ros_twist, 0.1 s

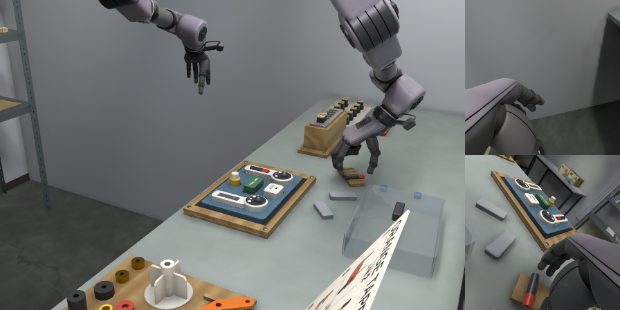R 232 -473 37, 0 0 -100, -7 100 0, 59, tips 15 9 124, 24 84 125, 5 84 125, -11 40 66, -27 37 59. L 622 -33 134, 0 0 -100, -100 0 0, 96, tips 15 12 123, 26 -105 124, 5 -106 125, -16 -106 122, -40 -102 103. Base. Camera -933 -231 569, 92 6 -40, 7 -100 1

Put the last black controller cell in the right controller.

right_twist: {linear: {x: 0.001, y: 0.002, z: -0.027}, angular: {x: 0.03, y: 0.00, z: -0.02}}
right_gripper: {position: 0.043}
right_thumb: {thumb_x: 0.000, thumb_y: 0.035, thumb_z: 0.000}
right_index: {index_x: -0.001, index_y: -0.033, index_z: 0.000}
right_middle: {middle_x: 0.000, middle_y: -0.036, middle_z: 0.000}
right_ring: {ring_x: 0.000, ring_y: 0.000, ring_z: 0.000}
right_little: {little_x: 0.000, little_y: 0.000, little_z: 0.000}
left_twist: {linear: {x: 0.000, y: 0.000, z: 0.000}, angular: {x: 0.00, y: 0.00, z: 0.00}}
left_gripper: {position: 0.096}
left_thumb: {thumb_x: 0.000, thumb_y: 0.000, thumb_z: 0.000}
left_index: {index_x: 0.000, index_y: 0.000, index_z: 0.000}
left_middle: {middle_x: 0.000, middle_y: 0.000, middle_z: 0.000}
left_ring: {ring_x: 0.000, ring_y: 0.000, ring_z: 0.000}
left_little: {little_x: 0.000, little_y: 0.000, little_z: 0.000}
cmd_vel: {linear: {x: 0.000, y: 0.000}, angular: {z: 0.00}}
